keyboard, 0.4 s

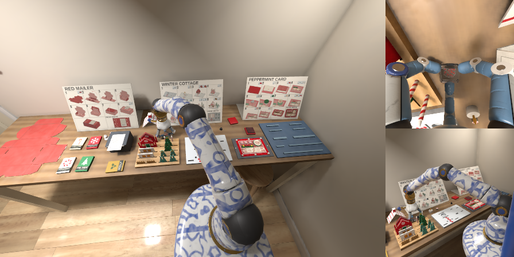R -182 716 567, 0 100 0, 67 0 74, 33, tips 0 -25 132, 21 12 132, -21 12 132. Base. Head -5 49. Camera 727, 0 76 65, 100 0 0

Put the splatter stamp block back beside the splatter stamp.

> f1 z5 thumb 0 -11 4 index 12 7 6 middle -12 7 5
